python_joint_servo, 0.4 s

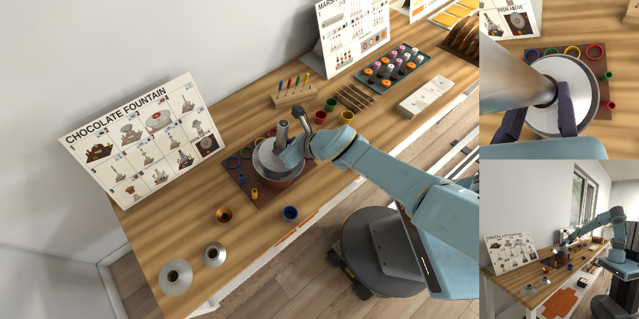R joints -38 51 -74 126 115 26 97, 546 -199 964, 51 -55 -66, -73 -68 1, 39. Torso joints 489. Camera 659 190 1555, 4 -50 -87, -100 4 -7
arm.servo_j([-0.668, 0.888, -1.300, 2.192, 2.010, 0.458, 1.701])
arm.gripper.move(0.039)
torso.move(0.489)

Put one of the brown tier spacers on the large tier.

arm.servo_j([-0.662, 0.892, -1.293, 2.191, 2.012, 0.461, 1.701])
arm.gripper.move(0.053)
